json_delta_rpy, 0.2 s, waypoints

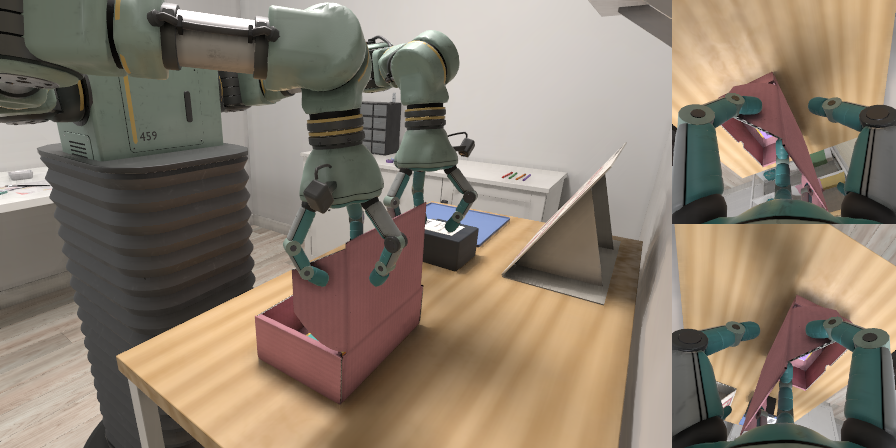R 627 -102 188, 12 4 -99, -99 12 -11, 58, tips 0 -38 139, 32 16 139, -30 21 139. L 627 105 188, 11 -4 -99, 99 12 11, 58, tips 0 38 140, 32 -17 139, -31 -20 139. Base. Camera 862 -453 396, -56 76 -33, 80 60 1

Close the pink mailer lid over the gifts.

{"right": {"position": {"x": -22.9, "y": 14.1, "z": 0.0}, "rotation": {"roll": 7.6, "pitch": -1.3, "yaw": -2.0}, "grip": 0.43, "thumb": {"thumb_x": 0.0, "thumb_y": -0.1, "thumb_z": 0.0}, "index": {"index_x": 0.6, "index_y": 7.0, "index_z": -0.1}, "middle": {"middle_x": -5.0, "middle_y": -7.2, "middle_z": 0.9}}, "left": {"position": {"x": -27.1, "y": -13.9, "z": 0.0}, "rotation": {"roll": -7.4, "pitch": -1.3, "yaw": 2.0}, "grip": 0.42, "thumb": {"thumb_x": 0.0, "thumb_y": 0.1, "thumb_z": -0.7}, "index": {"index_x": 0.3, "index_y": -5.2, "index_z": 0.3}, "middle": {"middle_x": -3.4, "middle_y": 4.6, "middle_z": 1.1}}, "base": {"forward": 0.3, "left": -1.0, "turn_left": 0.0}}
